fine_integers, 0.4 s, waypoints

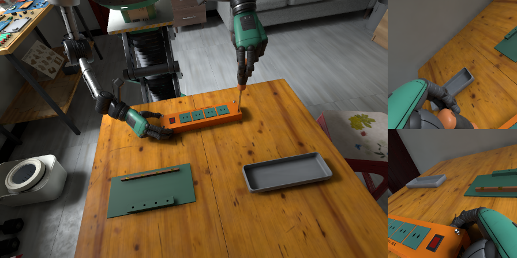R 467 48 704, -20 81 -55, 97 24 0, 68, tips 15 7 124, 23 90 125, 7 89 125, -10 43 56, -22 42 51. L 482 310 896, 1 3 -100, -100 3 -1, 24, tips 14 -27 124, 23 -65 125, 6 -67 126, -10 -43 56, -21 -38 54. Base. Camera 961 143 1237, -64 0 -77, 13 99 -10
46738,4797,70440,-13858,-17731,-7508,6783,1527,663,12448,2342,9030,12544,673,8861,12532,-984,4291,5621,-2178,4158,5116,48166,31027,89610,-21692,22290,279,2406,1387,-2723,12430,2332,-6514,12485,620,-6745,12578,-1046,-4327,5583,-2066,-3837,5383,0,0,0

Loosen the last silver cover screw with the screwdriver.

46764,4791,70463,-13838,-17729,-7492,5285,1775,3643,12058,2263,7421,12509,636,7167,12236,-1007,4235,5600,-2125,4115,5147,48542,31279,89384,-28944,11328,537,940,1687,-5439,11514,2160,-5357,12090,568,-5224,11985,-1065,-4341,5547,-1984,-3843,5397,-9,-14,2
